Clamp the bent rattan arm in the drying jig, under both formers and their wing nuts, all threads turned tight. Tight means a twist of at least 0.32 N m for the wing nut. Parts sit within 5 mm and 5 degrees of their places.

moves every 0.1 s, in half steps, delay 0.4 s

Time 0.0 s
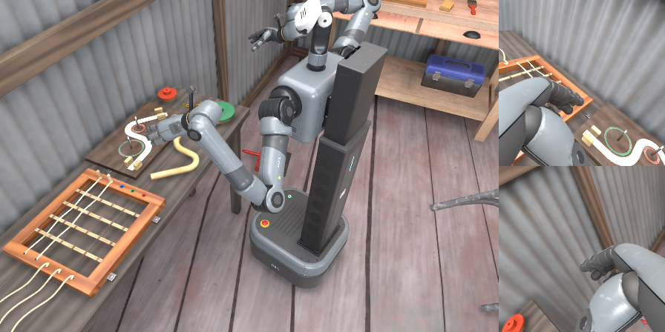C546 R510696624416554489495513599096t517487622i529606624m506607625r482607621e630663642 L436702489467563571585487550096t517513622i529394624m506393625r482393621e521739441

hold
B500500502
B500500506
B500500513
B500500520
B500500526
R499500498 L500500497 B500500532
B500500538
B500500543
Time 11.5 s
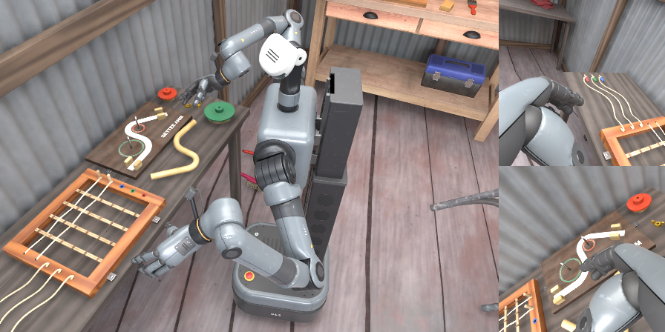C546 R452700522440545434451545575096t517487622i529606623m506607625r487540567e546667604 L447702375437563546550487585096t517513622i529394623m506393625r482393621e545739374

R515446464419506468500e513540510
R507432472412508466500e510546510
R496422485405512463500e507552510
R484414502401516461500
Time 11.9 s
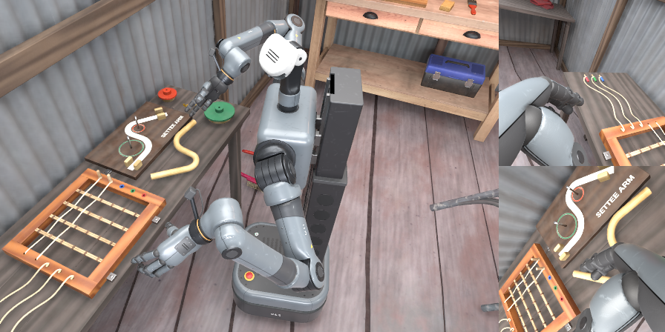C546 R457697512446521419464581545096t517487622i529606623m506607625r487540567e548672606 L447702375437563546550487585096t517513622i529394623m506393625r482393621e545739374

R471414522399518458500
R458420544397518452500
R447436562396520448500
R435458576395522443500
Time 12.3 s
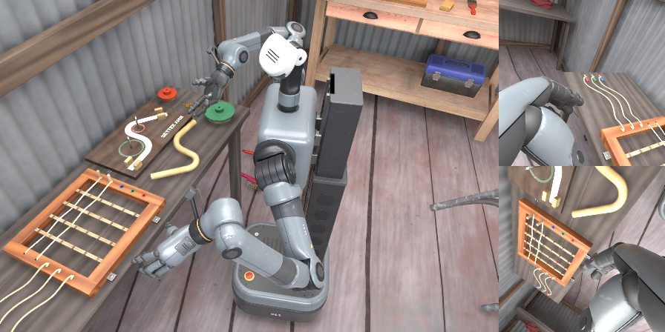C546 R459682506440481422488598486096t517487622i529606623m506607625r487540567e550681608 L447702375437563546550487585096t517513622i529394623m506393625r482393621e545739374

R426486585398522437500e492558499
R421518584401522431500
R420554577407520425500
R425586561410516420500e478562491
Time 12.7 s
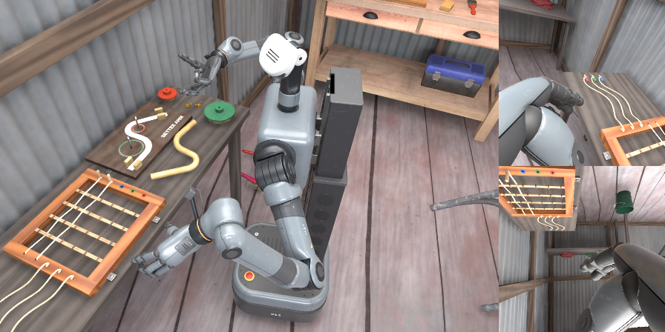C546 R451665513423458452508569428096t517487622i529606623m506607625r487540567e550693609 L447702375437563546550487585096t517513622i529394623m506393625r482393621e545739374

R434614539415512416500
R450638507424508412500e474560489
R468650481432504409500e469552486
R487654460441500407500e468550484
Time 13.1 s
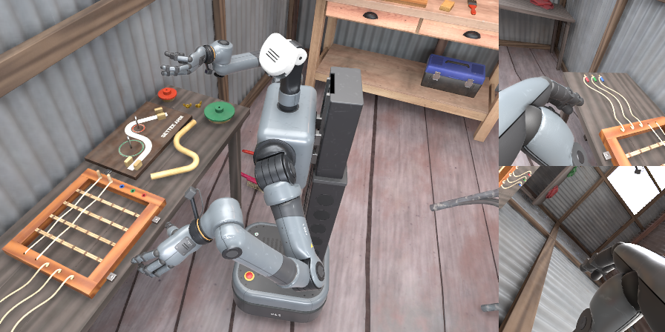C546 R435666532402481493509495401096t517487622i529606623m506607625r487540567e547705609 L447702375437563546550487585096t517513622i529394623m506393625r482393621e546738374

R501638462461502417500e468550481
R506604481488506434500e464546479
R508576494507504450500e463538480
R515562496513500458500e464534479
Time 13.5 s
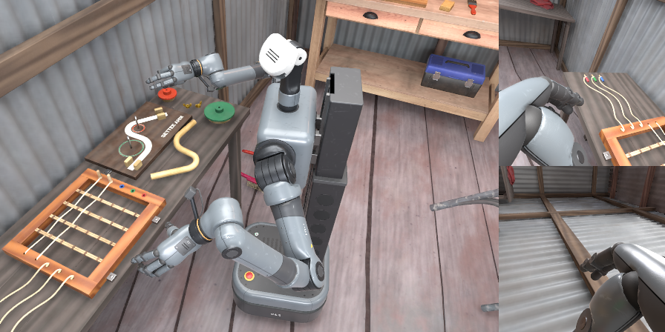C546 R422698538412547491474438426096t517487622i529606623m506607625r487540567e541717606 L447702375437563546550487585096t517513622i529394623m506393625r482393621e545738374

R521554494514496462500e466532478
R527546492515492464500e468528477
R532540489514488465500e468524477
R534534485512486469500e469520478
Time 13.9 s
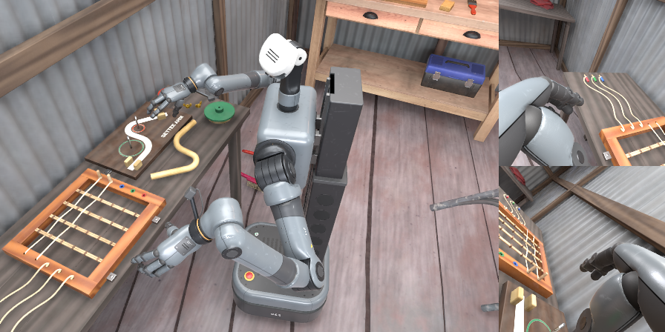C546 R423724532446582484441449437096t517487622i529606623m506607625r487540567e533727602 L447702375437563546550487585096t517513622i529394624m506393625r482393621e545739374

R532528486512484473500e471518482
R532524489512484476500e474516482
R530518490509486478500e477514482
R528514491508486481500e479512486
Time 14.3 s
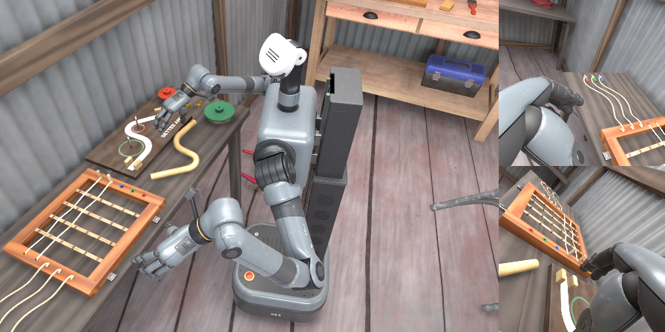C546 R429735531471595490434473430096t517487622i529606623m506607625r487540567e527734597 L447702375437563546550487585096t517513622i529394623m506393625r482393621e546738374

R524508495509488486500e482508489
R518506497507490490500e487506490
R512504496504492492500e490504493
R508502497e494502495
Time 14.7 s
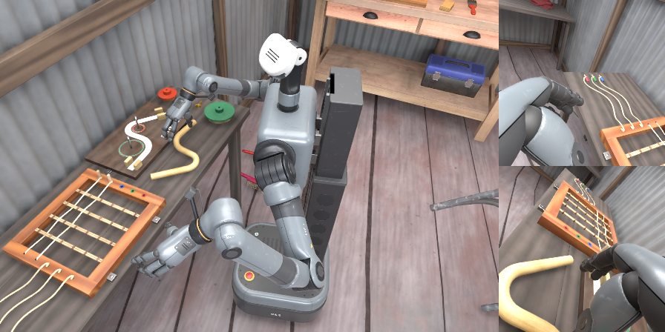C546 R437741528490599495439490421096t517487622i529606623m506607625r487540567e521738593 L447702375437563546550487585096t517513622i529394623m506393625r482393621e546739374

R504500499500498497500
hold
hold
R498510501t500501500i500499500m500499500
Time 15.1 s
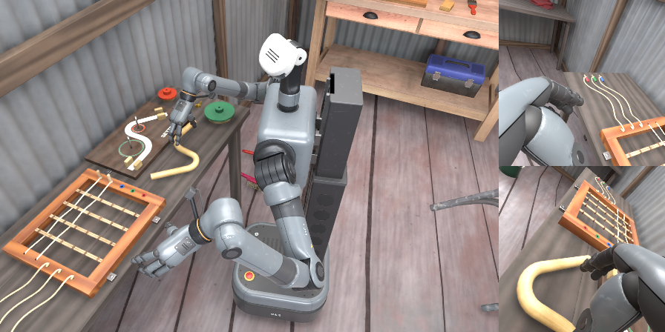C546 R441742527499600500445499416096t517487622i529606623m506607625r487540567e518739591 L447702375437563546550487585096t517513622i529394623m506393625r482393621e545739374

R497518500t500506502i499494501m500493500
R497524500t500512502i499489501m500488500
R498528501t500514502i499485501m500488500
R500530500t500511500i499487500m500488500
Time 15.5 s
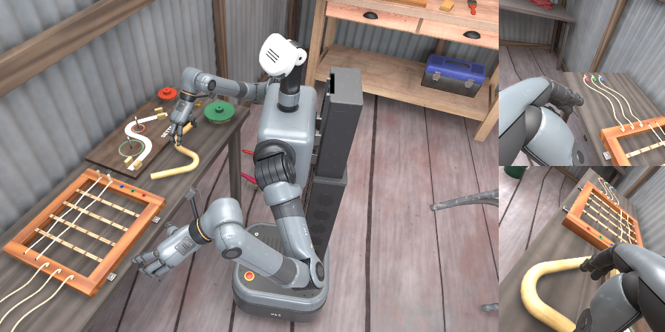C546 R442742527500600500446500416096t517487622i529606623m506607625r487540567e518739590 L447702375437563546550487585096t517513622i529394623m506393625r482393621e545739374

R499528498t500509499i499488500m500488500
R497528500t500509499i499489500m500488500
R499528498500498500500t500512500i499489500m500488500
R500528500t500511500i500495500m500495500
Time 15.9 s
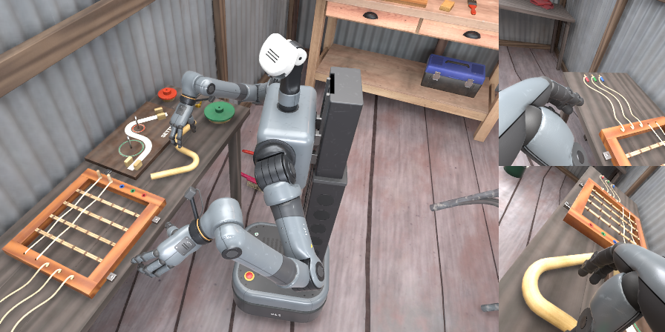C546 R442747527500600500446500416081t517498624i528595625m506597625r487540567e520740590 L447702375437563546550487585096t517513622i529394623m506393625r482393621e545739374

R500526500t500504500i500496500m500495500
R500526500t500503500m500496500
R500524500t500499500i500499500m500499500
R500524500t500507499i500496499m500497499r500500499
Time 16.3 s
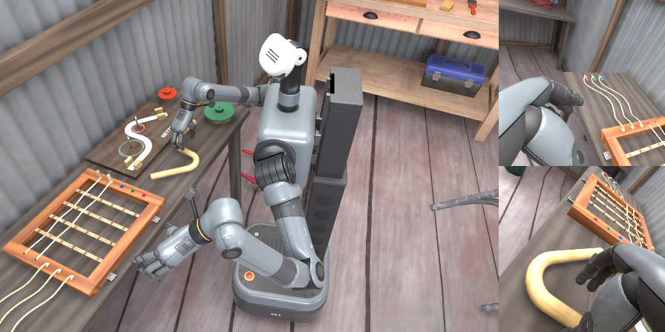C546 R441753527500600500446500416059t517507623i527582625m506584625r487540567e522742590 L447702375437563546550487585096t517513622i529394623m506393625r482393621e545739374

R500522500t500501500i500499500m500499500r500501500
R500520500t500505500i500497500m500497500r500500499
R500518500t500499500i500502500m500500501r500500501
R500516500i500501500
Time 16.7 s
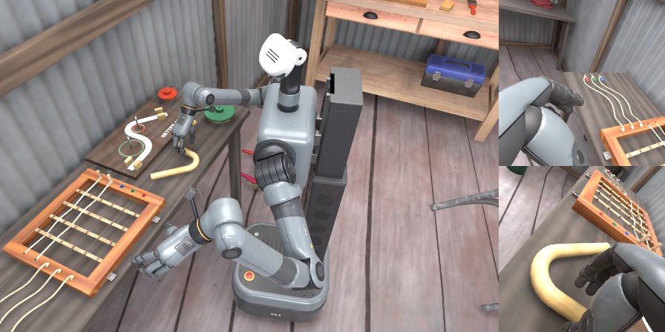C546 R441759527500600500447500416045t517515624i526577625m506577625r487540567e524743589 L447702375437563546550487585096t517513622i529394624m506393625r482393621e545739374

R500514500m500501500
hold
hold
hold
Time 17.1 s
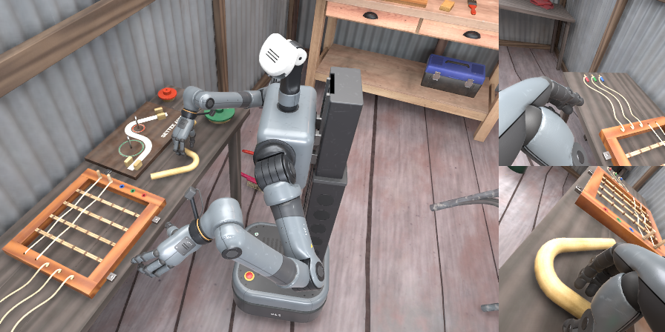C546 R441764527500600500447500415040t517519623i526574625m506575625r487540566e526744589 L447702375437563546550487585096t517513622i529394623m506393625r482393621e545739374

R500504500
R500506500
R500506500
hold
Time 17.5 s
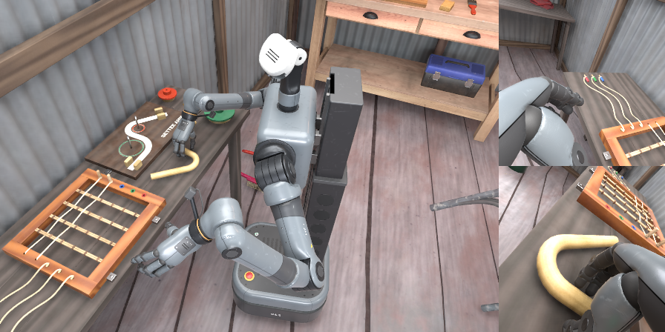C546 R441766527500600500447500416042t517517623i526576625m506576625r487540567e527744588 L447702375437563546550487585096t517513622i529394623m506393625r482393621e545739374

hold
R500506500
R500508500
R501508502
Rt500500501
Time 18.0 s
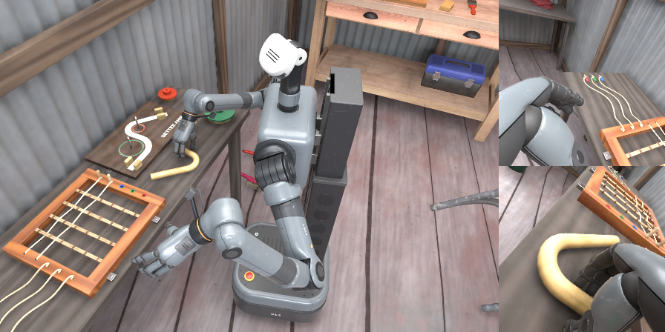C546 R441766527500600500447500415042t517517623i526576625m506576624r487540567e527744588 L447702375437563546550487585096t517513622i529394623m506393625r482393621e545739374

Ri500501501
hold
R501508502500500500500t500502500i500498500m500498500
R501504502t500505500i499494500m500495500
R501500502
Rt500505500i499494500m500495500
Rt500505500i499494500m500495500
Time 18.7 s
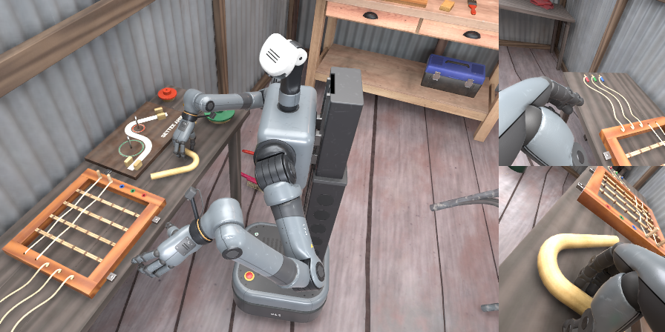C546 R441766526500600500447500416042t517518624i526575625m506576625r487540567e527744588 L447702375437563546550487585096t517513622i529394623m506393625r482393621e546739374

R500500500t500505500i499494500m500495500
Rt500505500i500499500m500495500
Rt500505500m500495500
Rt500505500m500495500
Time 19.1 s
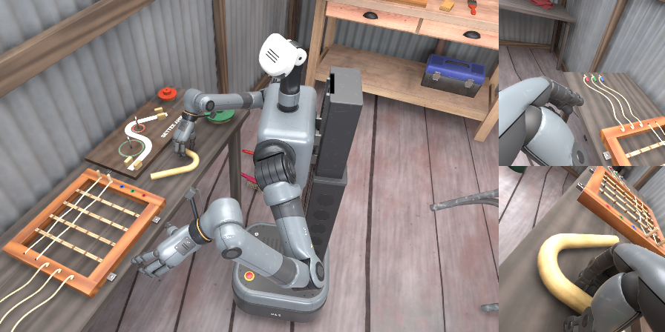C546 R441766527500600500446500416032t517522624i526570625m506571625r487540567e527744588 L447702375437563546550487585096t517513622i529394623m506393625r482393621e545739374

Rt500506498i499494499m500498499r500500499
Rt501516495i499488497m500493497r500500497
Rt503526490i499484495m500488494
R500498500t503528490i499485495m500487494r500500497
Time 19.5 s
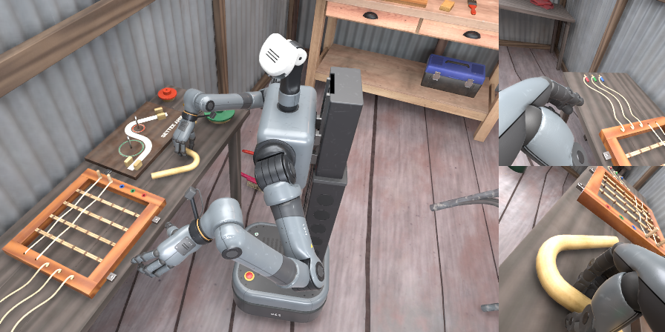C546 R441766527500600500447500416024t517526624i525568625m506566625r487540567e527744588 L447702375437563546550487585096t517513622i529394623m506393625r482393621e545739374

R500488500m500486494r500500497
R500472500r500500497
R500448500r500500497e478494501
R500426500r500500497
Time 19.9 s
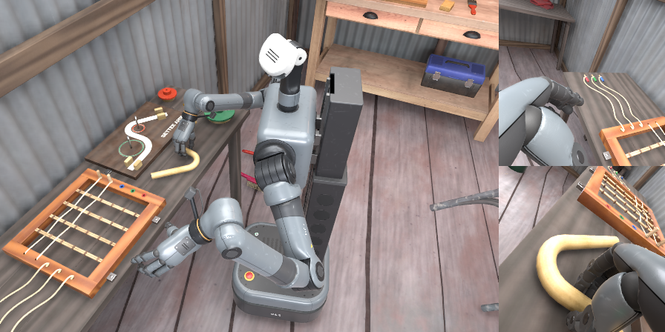C546 R441766527500600500447500416020t517528623i525565624m506565624r487540565e527744588 L447702375437563546550487585096t517513622i529394623m506393625r482393621e545739374

R497412500500502500500
R496410501500506500500r500501497
R489426506500518500500
R482446509500530500500
